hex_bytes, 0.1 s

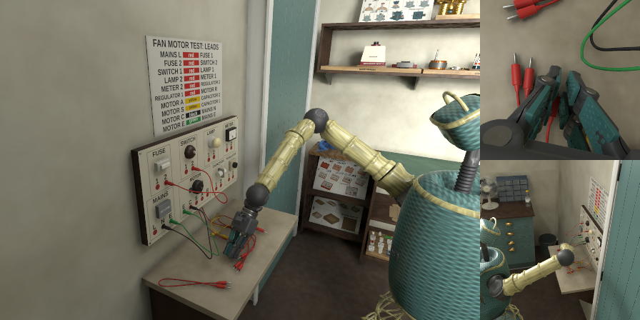R -18 687 877, -40 84 -37, -68 -1 73, 10. Base. Camera 1500, 1 34 94, 100 -2 0

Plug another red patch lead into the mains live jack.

7E37CF7717777FD8D9FFF800800800
